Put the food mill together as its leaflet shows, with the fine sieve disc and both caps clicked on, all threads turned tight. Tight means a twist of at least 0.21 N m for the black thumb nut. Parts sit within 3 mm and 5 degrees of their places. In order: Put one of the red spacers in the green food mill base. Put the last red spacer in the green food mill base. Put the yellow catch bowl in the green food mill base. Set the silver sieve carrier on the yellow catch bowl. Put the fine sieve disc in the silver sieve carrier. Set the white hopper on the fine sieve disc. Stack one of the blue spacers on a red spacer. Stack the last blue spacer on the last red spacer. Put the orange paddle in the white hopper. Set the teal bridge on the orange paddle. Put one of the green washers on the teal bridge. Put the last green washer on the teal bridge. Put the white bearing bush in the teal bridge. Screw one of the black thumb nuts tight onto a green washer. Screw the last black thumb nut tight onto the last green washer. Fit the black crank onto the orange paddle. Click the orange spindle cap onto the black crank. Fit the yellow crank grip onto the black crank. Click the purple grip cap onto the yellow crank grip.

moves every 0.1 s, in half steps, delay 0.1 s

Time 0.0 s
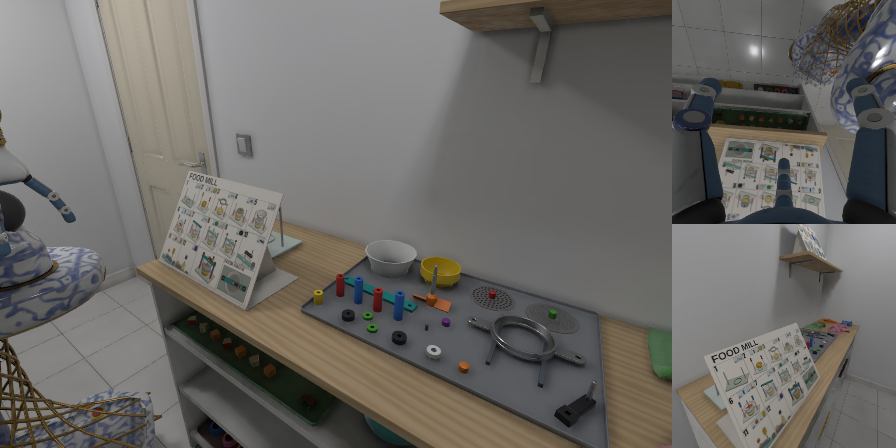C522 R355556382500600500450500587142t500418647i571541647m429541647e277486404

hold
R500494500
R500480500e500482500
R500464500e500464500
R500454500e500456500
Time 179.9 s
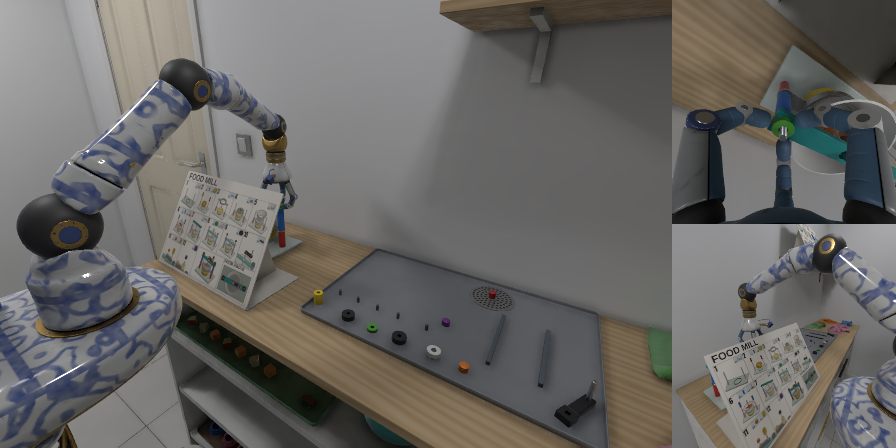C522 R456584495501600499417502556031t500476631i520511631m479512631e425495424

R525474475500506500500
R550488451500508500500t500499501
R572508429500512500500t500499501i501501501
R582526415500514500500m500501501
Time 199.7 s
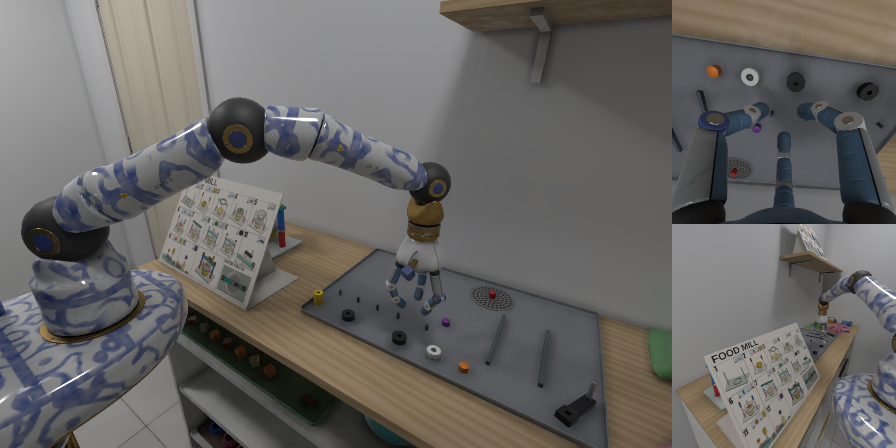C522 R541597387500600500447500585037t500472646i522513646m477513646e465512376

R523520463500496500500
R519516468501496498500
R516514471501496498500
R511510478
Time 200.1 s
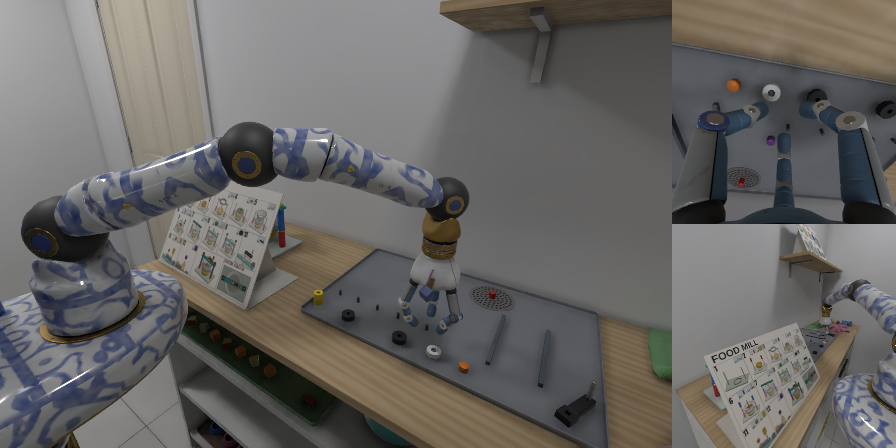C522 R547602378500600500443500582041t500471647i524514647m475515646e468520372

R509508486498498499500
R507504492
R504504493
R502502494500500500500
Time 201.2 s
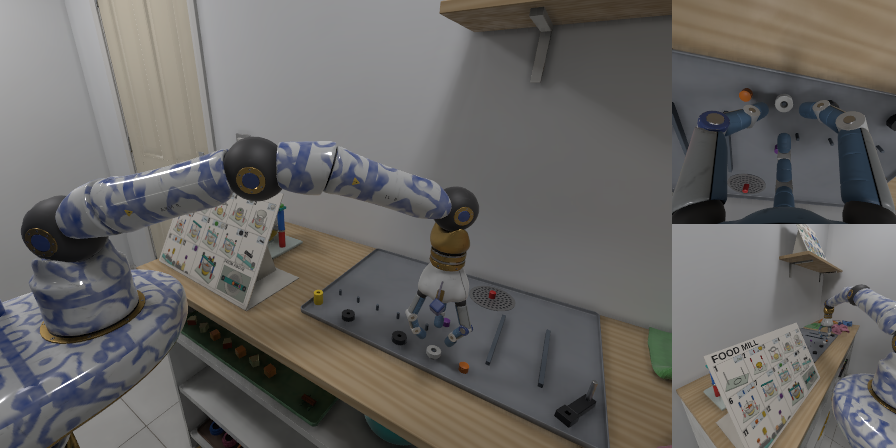C522 R549604374500600499442501581041t500471647i525514647m475515646e470525370

R500522500
R502536501
R502546501t500502500i499499500m501499500
R500542500t500504499i496498499m503498499
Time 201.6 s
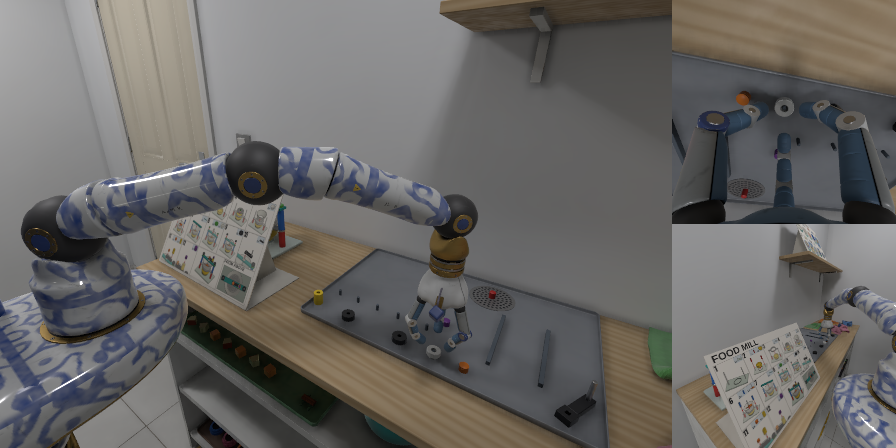C522 R549609374500600499442501581041t500471647i525514647m475515646e471527370

R500528500t500501500i499499500m501499500
R500514500
hold
hold
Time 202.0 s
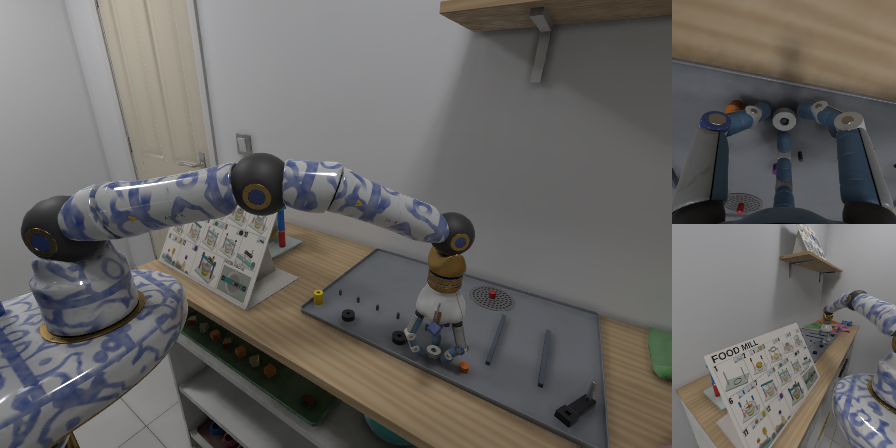C522 R549615374500600499442501581037t500474646i523513646m477513646e471531371

Rt500503500i498499500m502499500
Rt500505500i496498500m507496500
Rt500505500i496498500m509495500
Rt500505500i496498500m504498500
Rt500505500i496498500m504498500
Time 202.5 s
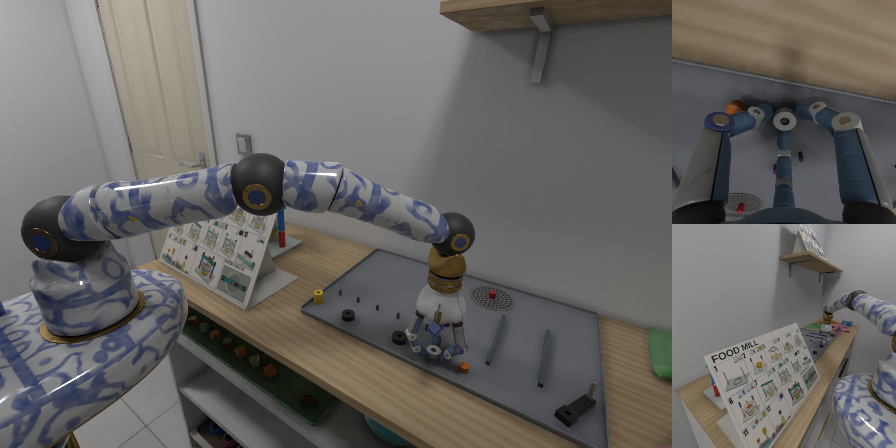C522 R550616374500600499442501581029t500477647i520512646m481511646e471531371

Rt500504500i496498500
Rt500504498i495497497m506497497
Rt500508496i489493494m512493494
Rt500512494i484491491m517491491
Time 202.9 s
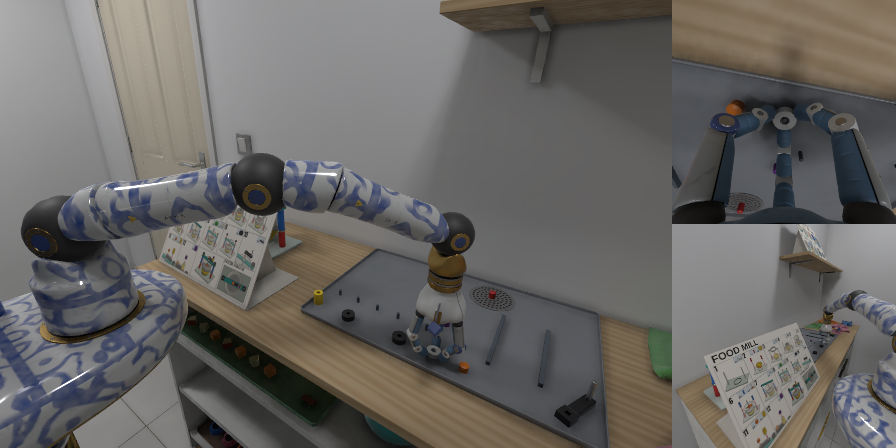C522 R550615374500600499442501581024t500481647i518511647m483510647e471531371

Rm516491491
hold
Rt500509496i487493494m513493494
Rt500507497i489495495m510495495
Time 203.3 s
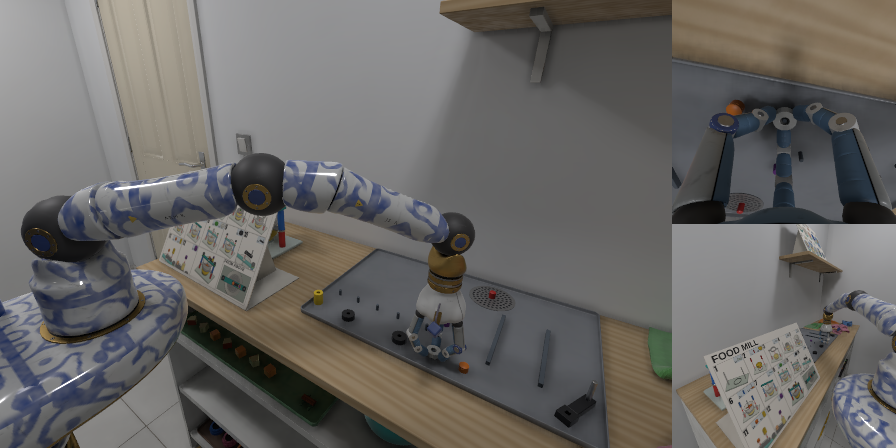C522 R550616374500600499442501581022t500482646i518510646m484509646e471531371

R498496499
R500486500
R497470501m511494495
R487454513
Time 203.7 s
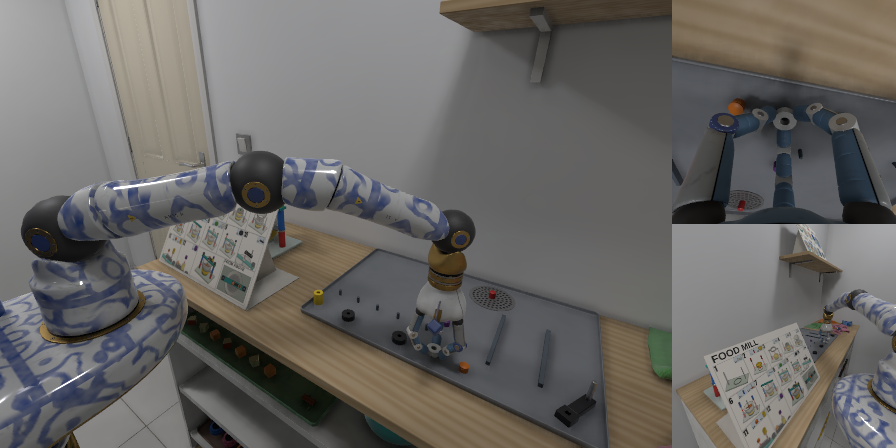C522 R550613374500600499442501581022t500481646i518510646m484509646e471530370

R474442529
R455446553500502500500i488494495m512494494
R438456572500506500500i489494495m512495494
R428458584501508503500m513494494
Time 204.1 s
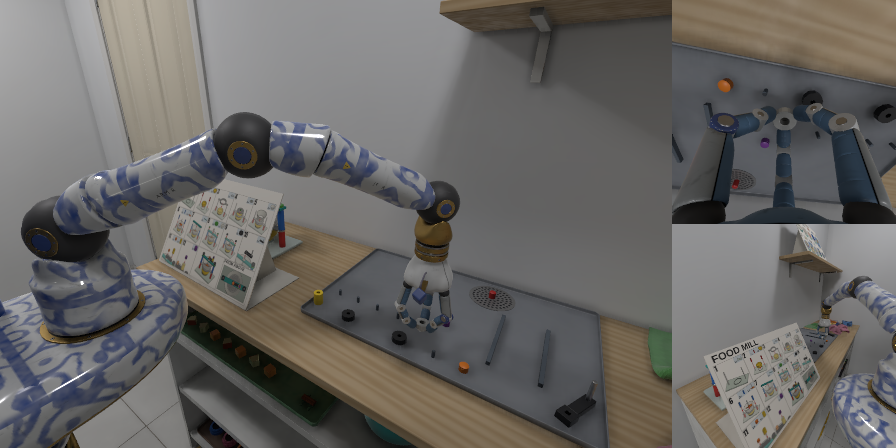C522 R544604380501600499442501582022t500481646i518510646m484509646e467516373

R425458589501508503500t500509496i487493494m514493493
R425458589499506502500t500510495i485492492m515492491
R422458590499506502500t500511495i484492492m516492491
R422458590499508502500
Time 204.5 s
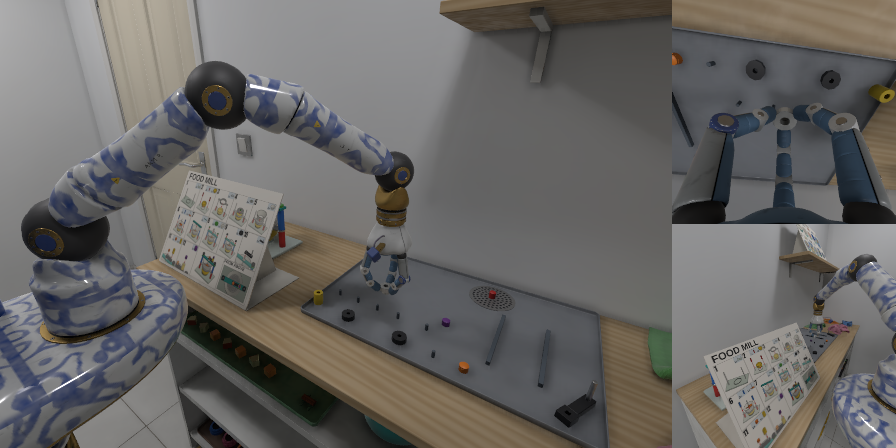C522 R526593402501600499448501585022t500482646i518510646m485509646e456499381

R424458591501508503500
R424458591501506503500
R424458591499506502500
R424458591500506500500
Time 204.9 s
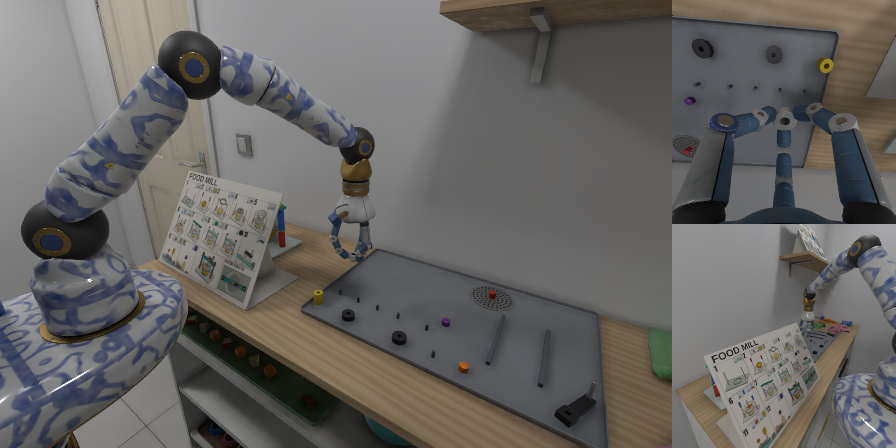C522 R509584421501600499452501588021t500482646i518510646m485509646e444488388

R422458590502506501500
R423458588501508503500t500506497i489495495m511495495
R424460591499508502500t500508497i487494494m512494494
R424464591499508502500t500509496i485493493m514493493
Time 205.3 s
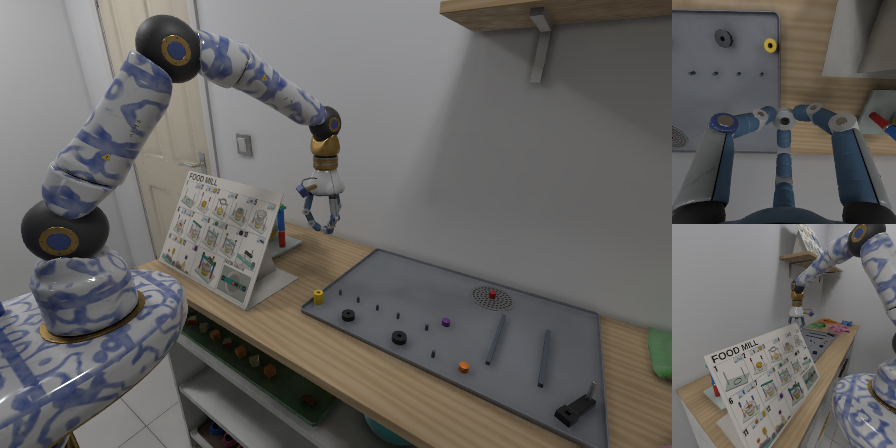C522 R495576439501600500457501590022t500482646i518510646m485509646e434482395

R421468592501510503500t500508496i487494494m513494494
R421472592502508501500i488495494m512495494
R421476592500506500500t500509496i486494493m514494493
R421482594500506500500t500507497i488495494m512495494
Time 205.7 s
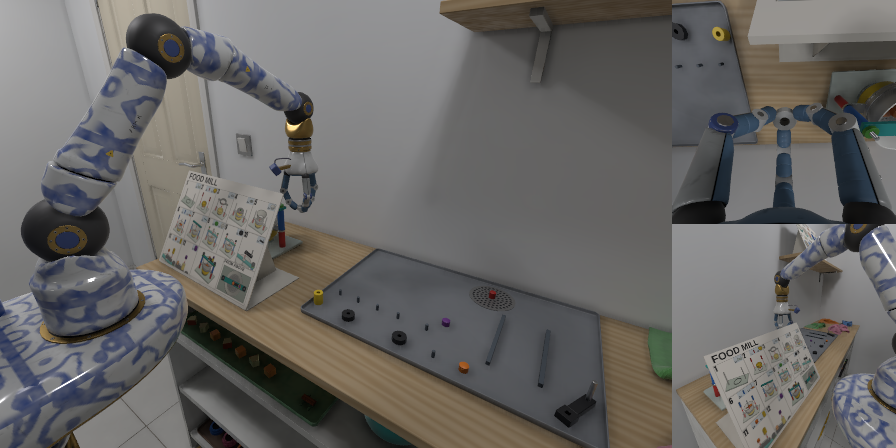C522 R475569462501600500463501593022t500482646i518510646m484509646e426481402

R421488594
R421492594501504503500i489495495
R418496595501506503500
R419498593502506501500t500508497i487494494m513494494
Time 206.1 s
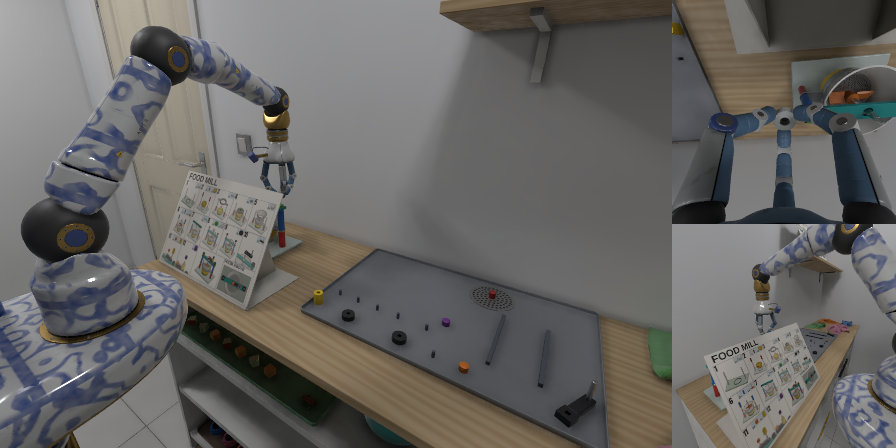C522 R458566483500600499467501594022t500481646i518510646m484509646e422483412

R421500592500506500500t500507497i488495495m511495494
R428500586500506500500m512494494
R435500576502506501500t500509496i486494493m514494493
R454500550t500507497i488494494m512494494
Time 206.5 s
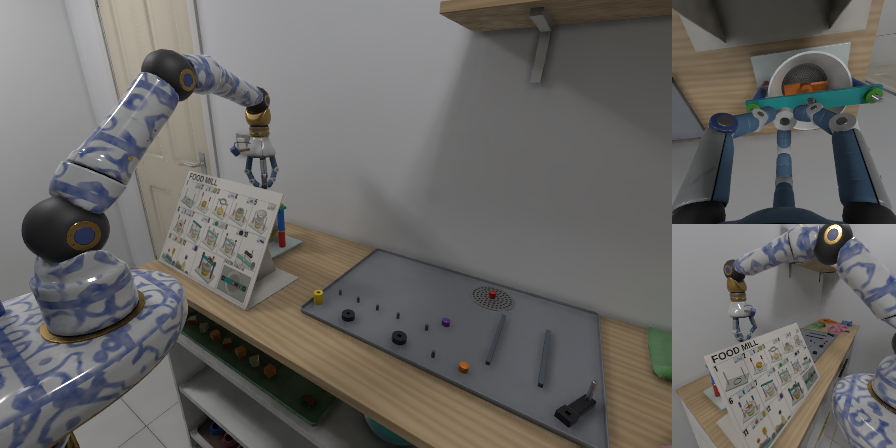C522 R442566502500600499472501596022t500481646i518510646m484509646e417491425

R474500529i488495495m511495494
R489500513
R496500505
R499498502m512495495
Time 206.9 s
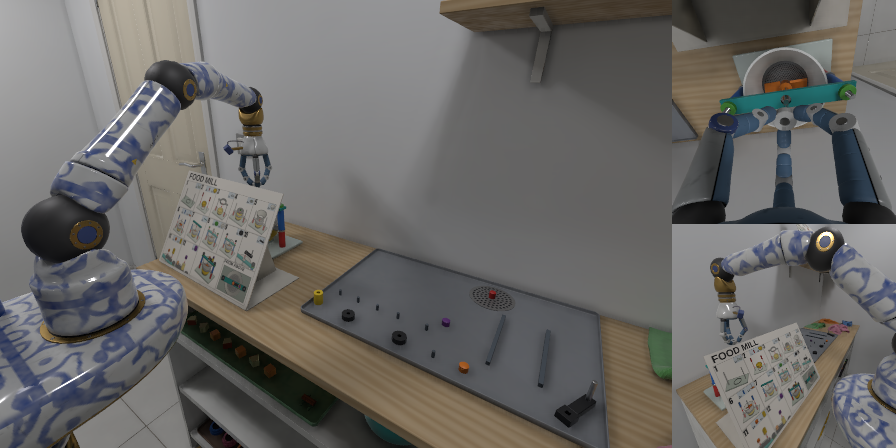C522 R436566508500600500473501596022t500481646i518510646m484509646e415495431

hold
hold
hold
R502508501
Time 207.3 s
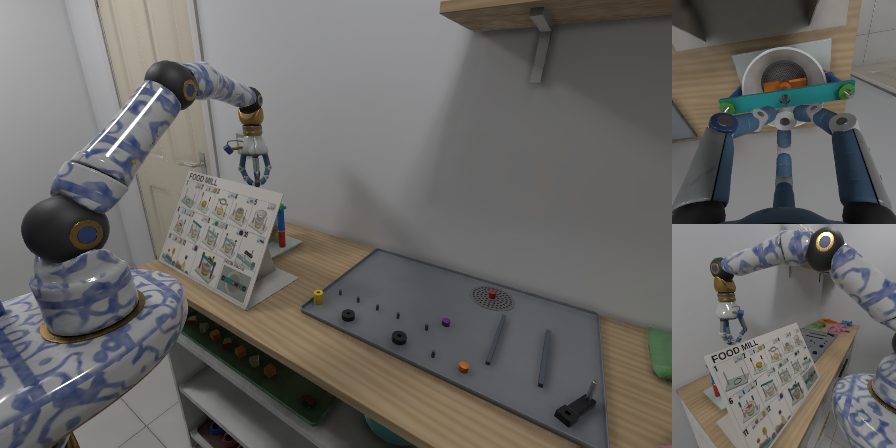C522 R436566509500600500472500596022t500482646i518511646m484509646e415495431

R501516503
R501516503
R500512500
R500516500
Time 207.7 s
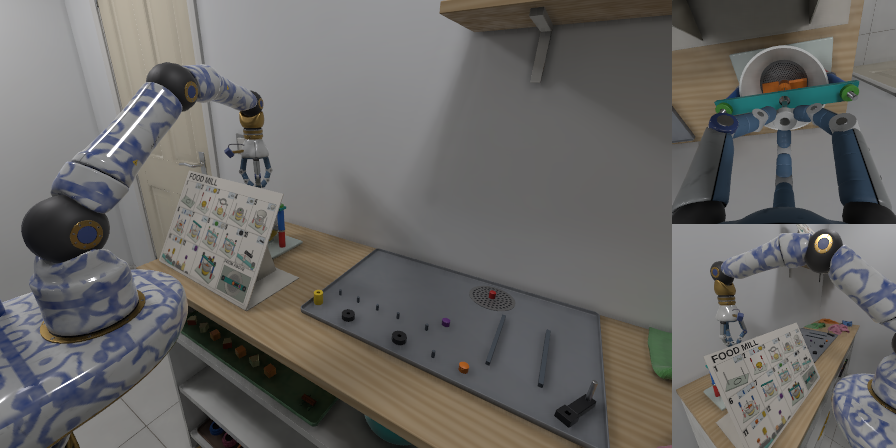C522 R436568509500600500472500596022t500482646i518511646m484509646e415496431

R500522500
R500528500
R502528501
R502528501
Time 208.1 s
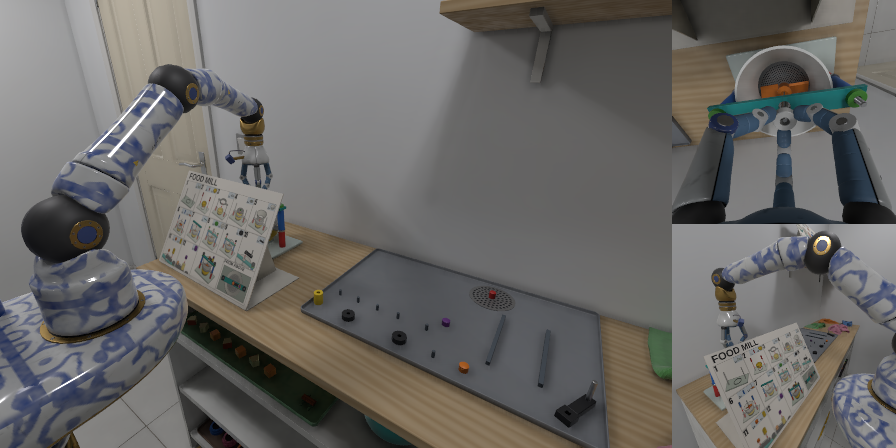C522 R436574509500600500472500596022t500482646i518511646m484509646e415497432

R501526498
R501520498
R500512500
R500508500
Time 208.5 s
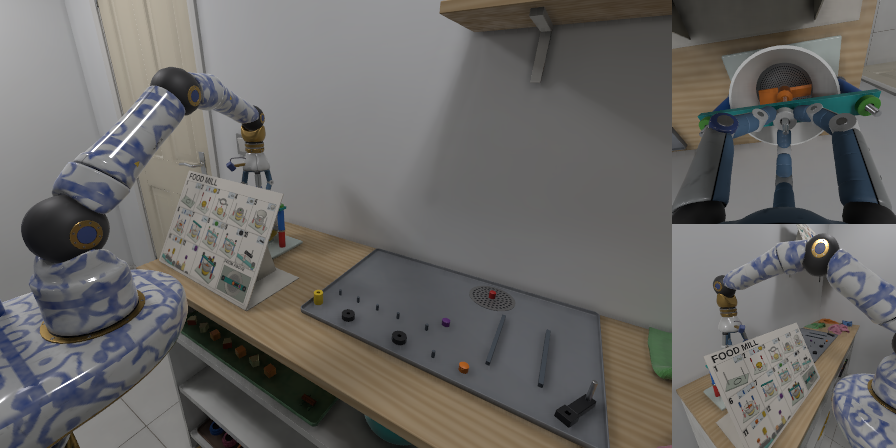C522 R437579509500600500472500596022t500482646i518511646m484509646e416498433

R500506500
Ri488494494m513495493
Rt500508497i486493494m515494493
Rt500509496i485492492m516493491
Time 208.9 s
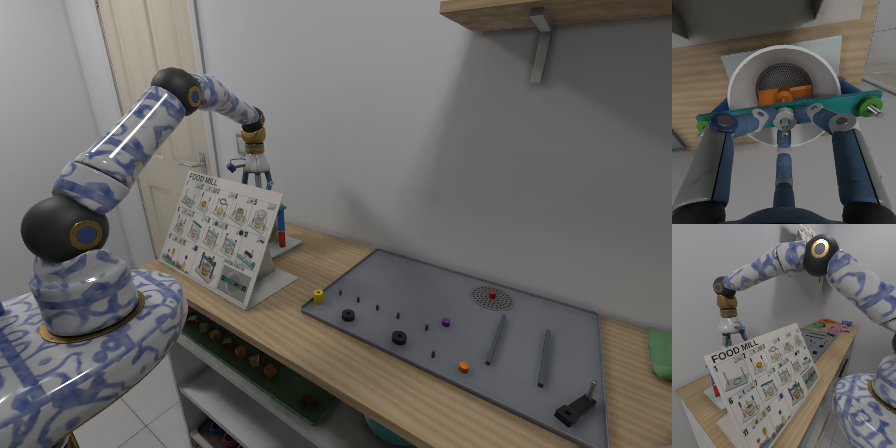C522 R436580509500600500472500596022t500482646i518511646m484509646e416498433

Rt500510496i484492492m517492491
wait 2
Rt500505498i492496497m509496496
Rt500499500i499500500m501500500
Ri501500500m499500500
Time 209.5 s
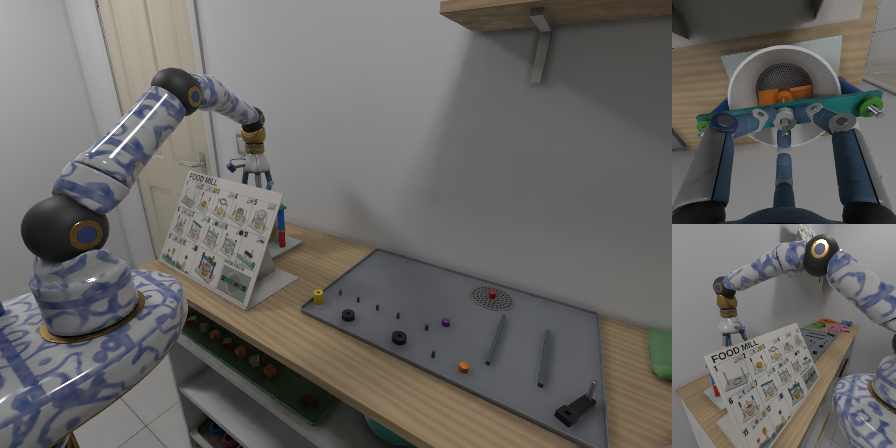C522 R437580509500600500472500596022t500482646i518510646m484509646e416498433

Rt500498500i501501500m499501500
Rt500498500i502501500m499501499
Rt500497500i503502500m498501499
Rt500493501i506504501m494504500
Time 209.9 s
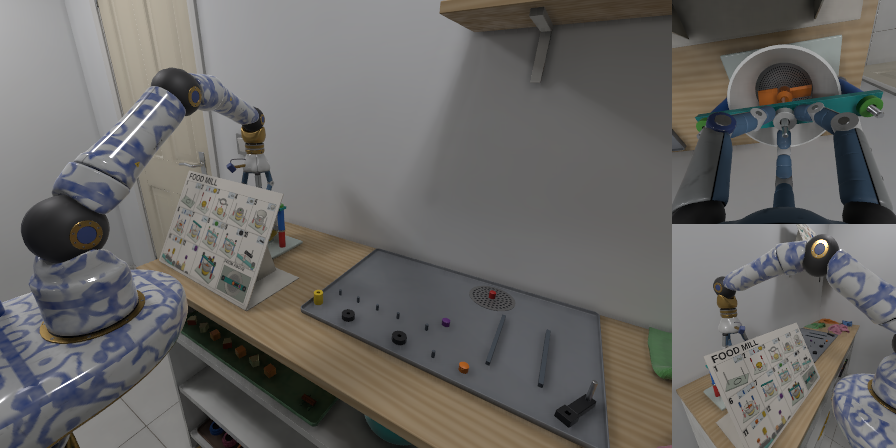C522 R437580509500600500472500596026t500480645i519511645m482510646e416498433

Rt500491501i507504501
Rt500491502i507505502m496502501
Rt500492502i507504502
hold
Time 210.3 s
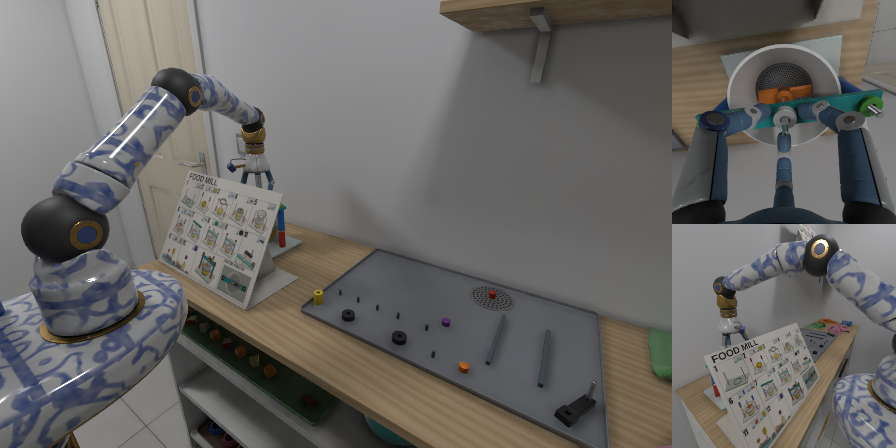C522 R437580509500600500472500596038t500473646i524514646m477514646e416498433

Rt500497501i502501501
Rt500502500i497498500m504498499
Rt500507498i492495497m509495497
Rt500511496i487492495m513493494
Rt500509497m509495496
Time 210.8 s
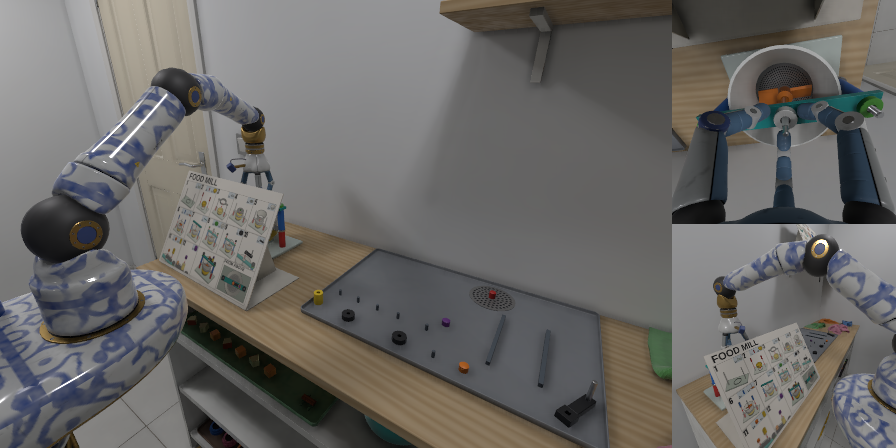C522 R437580509500600500472500596030t500475645i521512645m482510645e416498433

Rt500494503i505503503m492505503
Rt500491504i507505504m490506504
R500494500t500490503i508505503m489507503
R500482500t500492503i507505503m496502501
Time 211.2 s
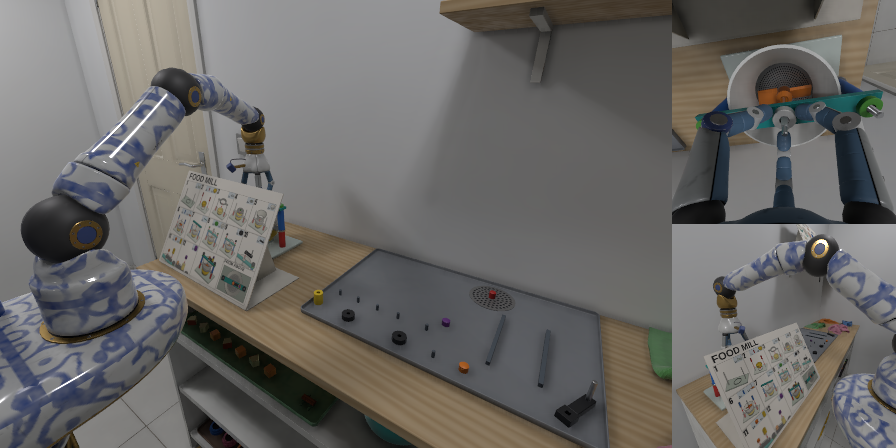C522 R436580509500600500472500596035t500475646i522512646m477513647e416498433

R503458499t500496501i504503501m501500500
R506432494t500502500i499500500
R520430483t500501499i500500499m499501500
R543448470t500500499
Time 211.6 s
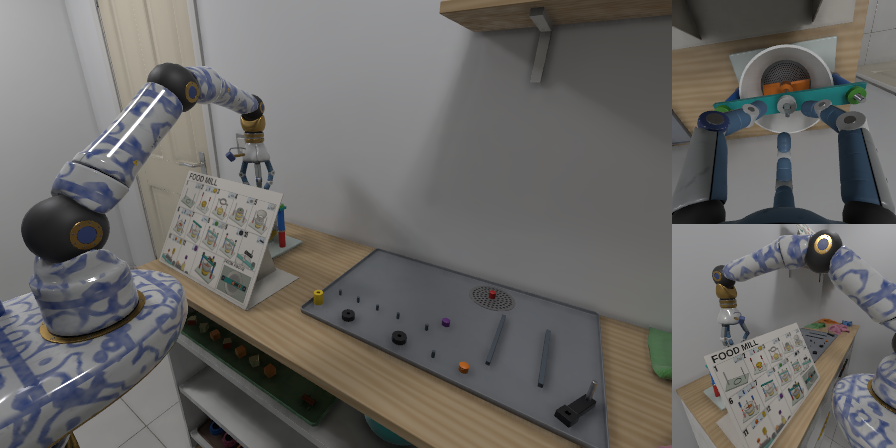C522 R438569508500600500472500596043t500470648i526515648m476514647e416496431

R568478453
R588506438
R598522433
R603528430
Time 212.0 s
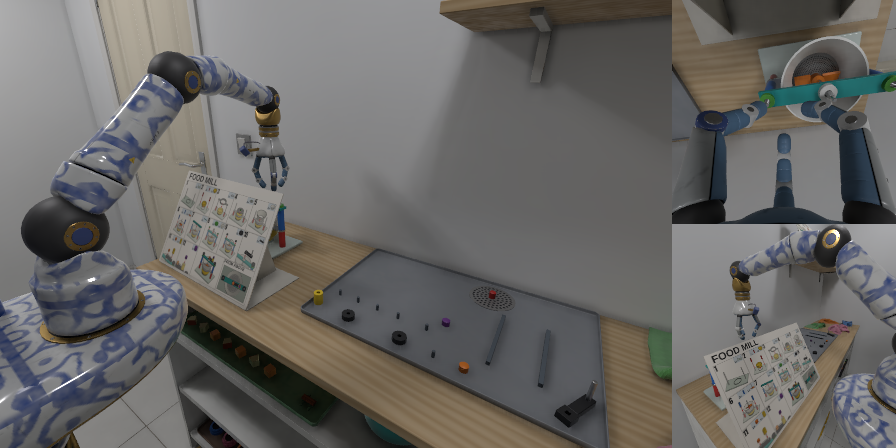C522 R453566497500600500472500596045t500469647i526516647m474515647e420492424

R604528427
R603528424499502497500
R596530420
R587530413
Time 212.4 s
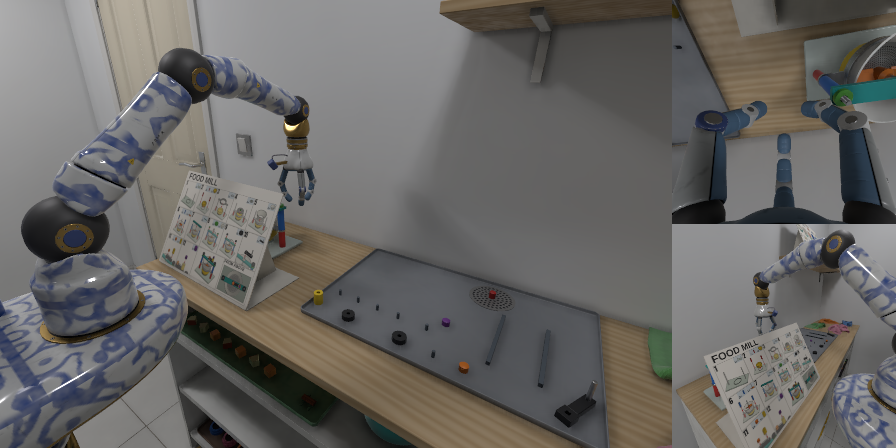C522 R476573481500600500473500596045t500469647i527516647m474515647e429491417

R580530404
R572530397
R560530393
R550530386
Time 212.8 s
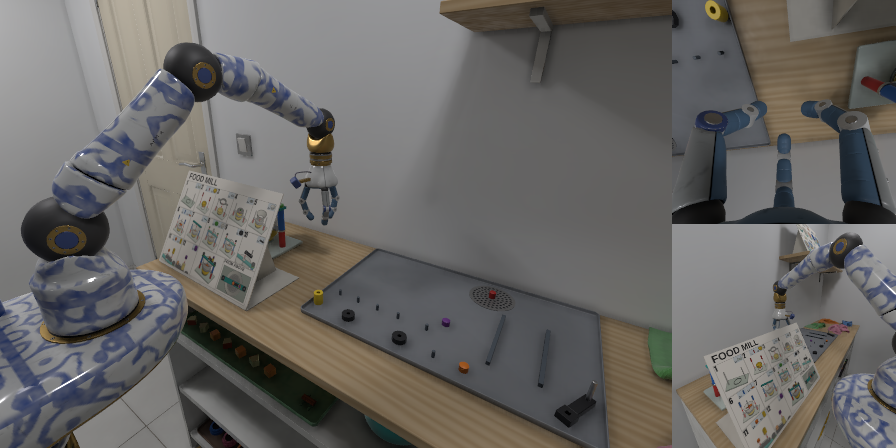C522 R492580459500600500473500596045t500469647i527516647m474515647e436490408

R539528382
R531528380
R529528379
R527528378
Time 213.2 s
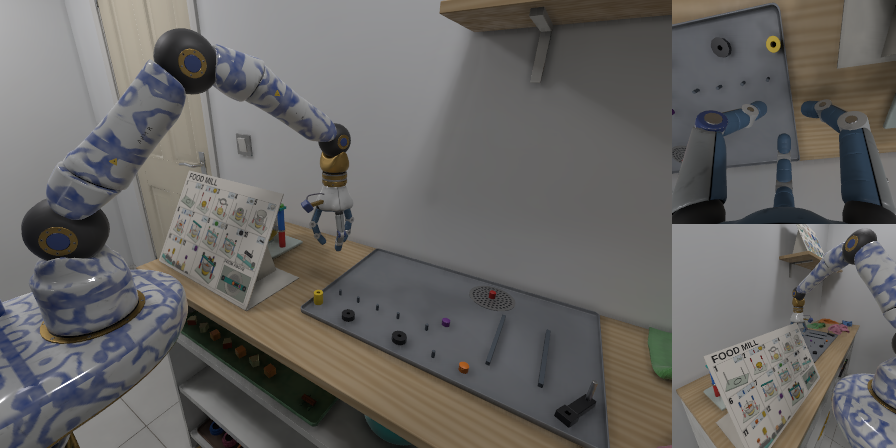C522 R501586433501600500473500596045t500469647i527516647m474515647e439487396

R525530384
R523532396
R519544418
R512560445
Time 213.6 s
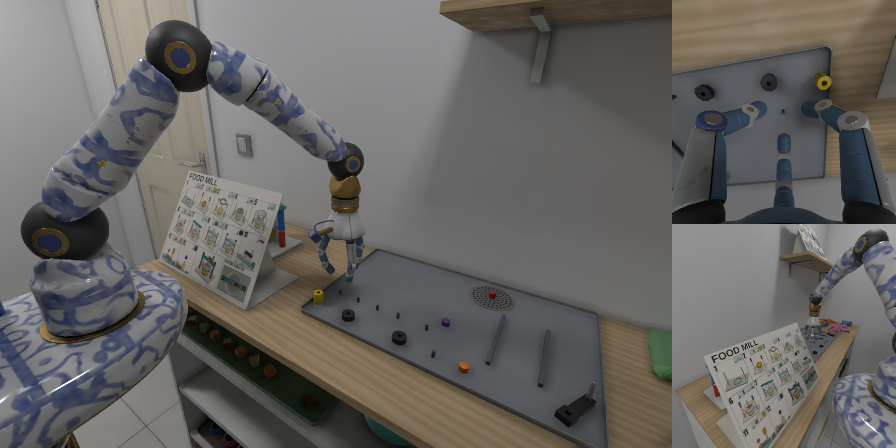C522 R506593409501600500473500596045t500469647i527516647m474515647e442486385

R508560469
R504546487
R499526496
R498512499
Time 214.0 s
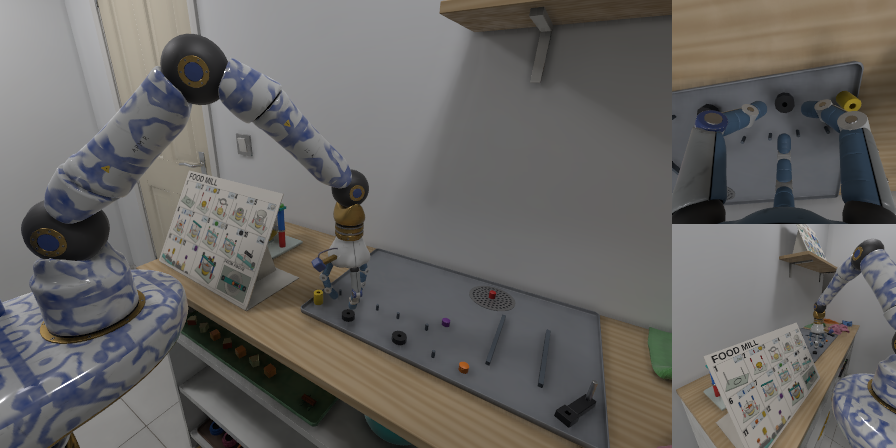C522 R507605403500600499473501596045t500469647i527516647m474515647e448490383

hold
hold
R499500502
hold
R500500500
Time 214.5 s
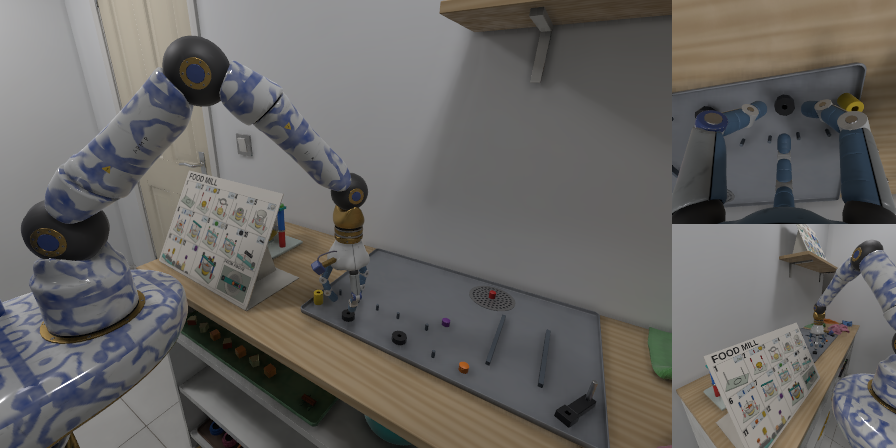C522 R507606403501600499473501596045t500469647i527516647m474515647e448491383

hold
hold
R502510501
R501522503
R503536503
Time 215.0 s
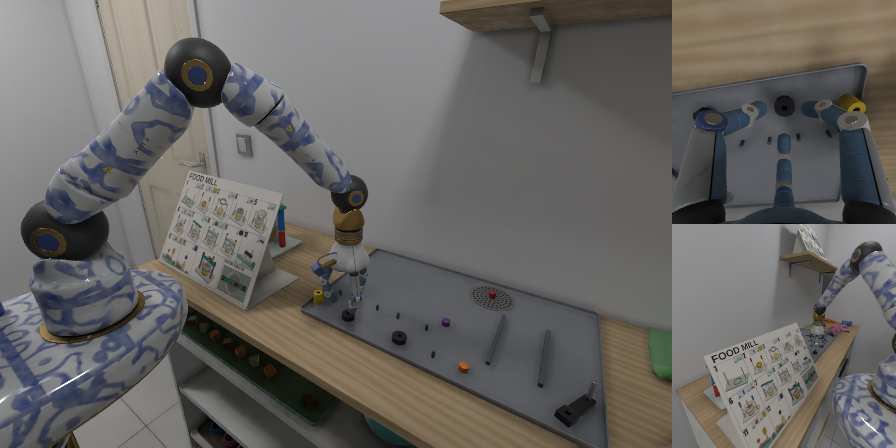C522 R507607403500600499473501596045t500469647i527516647m474515647e449491384

R503546503t500501499i499499499m501499499
R501540503t500505499i494496498m506496498
R500528500t500502500i498499500m501499500
R500514500t500504499i495497499m505497499
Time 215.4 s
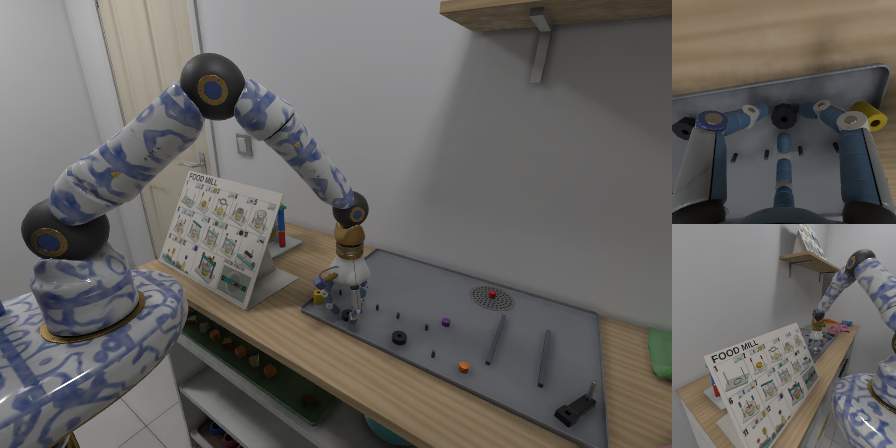C522 R508616404500600499473501596039t500472646i524514646m476514646e453496385

Rt500499501i502501501m499501501
Rt500499500
Rt500501501i499499501m501499501
Rt500505500i496498500m504497500
Ri495497500m505497500
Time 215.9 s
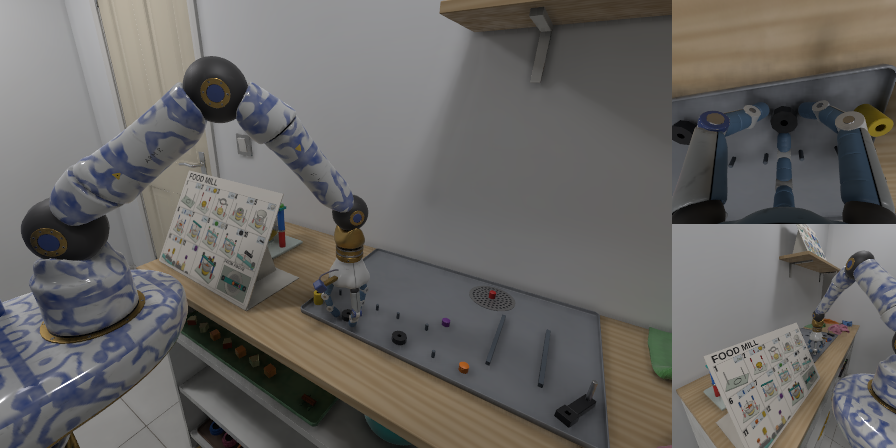C522 R508617404501600499473501596039t500472647i524514647m477514647e453497385

Rt500505500i495497500m505497500
Rt500505500i496497500m504498500
Rt500505498i494497497m506497497
Rt500509495i488493493m512493493
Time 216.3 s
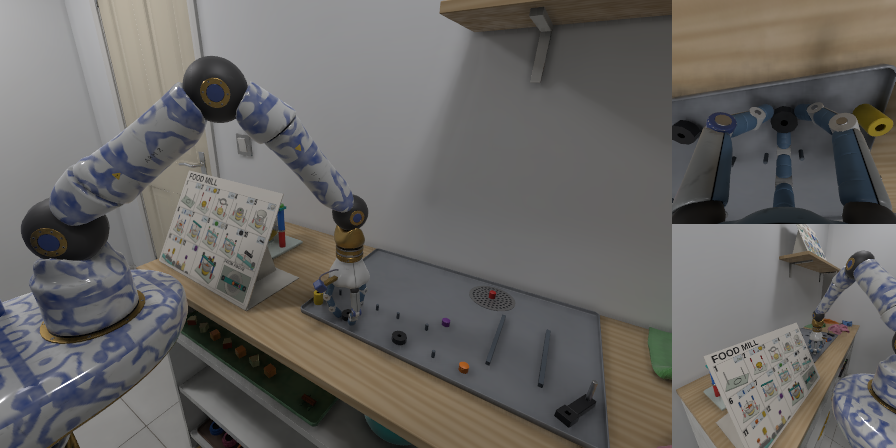C522 R508617404501600499473501596028t500478647i519511647m481511647e453497385

Rt500512494i484491491m516490491
hold
Rm515492492
hold
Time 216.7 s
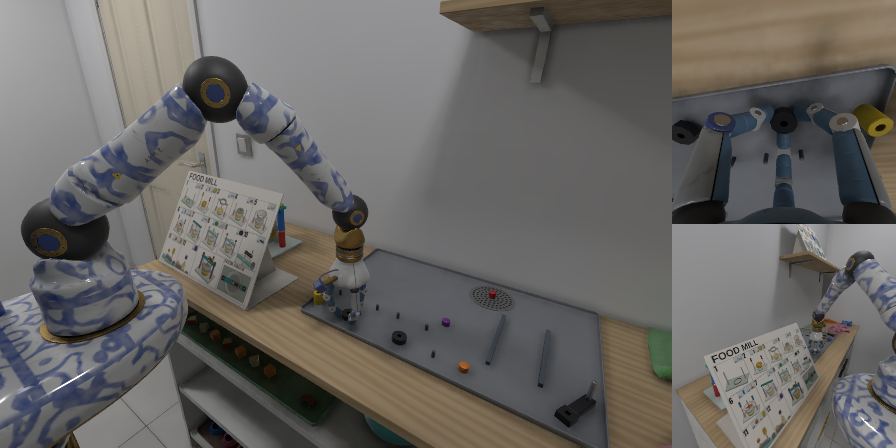C522 R508617404501600499473501596026t500478646i518511646m482510646e453497385

hold
R500486500
R499470502
R495452515
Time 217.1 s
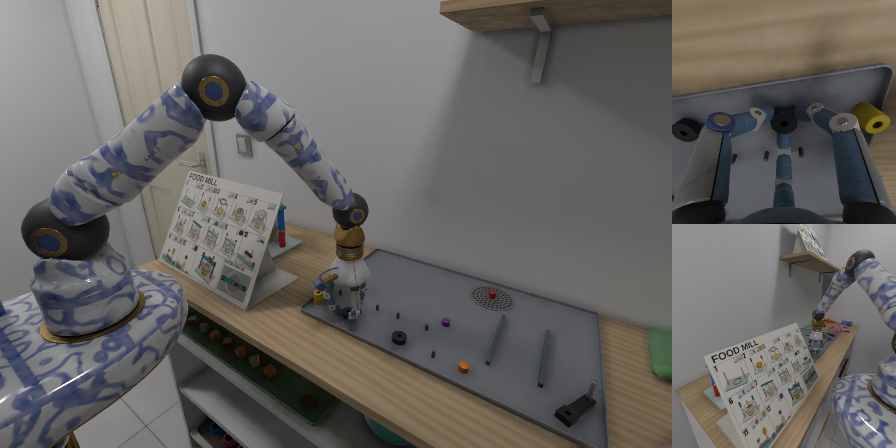C522 R508616404501600499473501596026t500479646i518511646m482510646e453496385

R489442532502494501500
R483448551502474501500
R480460569500454500500
R473462588498444499500
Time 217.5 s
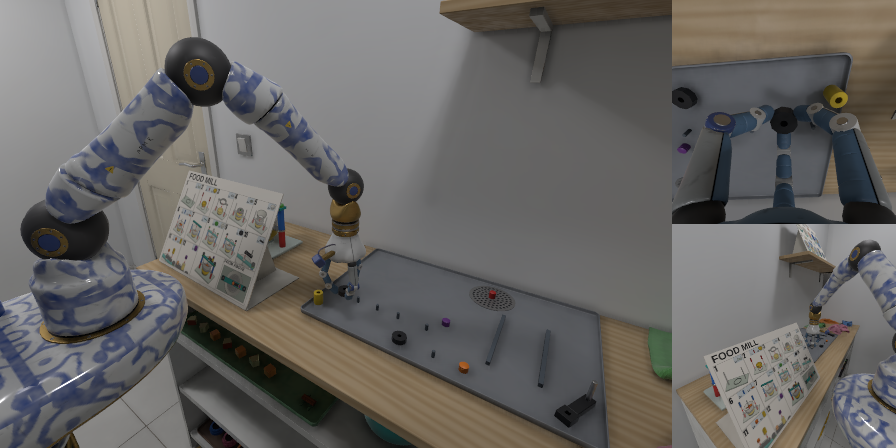C522 R505604412501600500460500592026t500479646i518511646m482510646e448491386

R468456603499440502500
R466452611500440500500
R462454610500442500500
R457454606500440500500
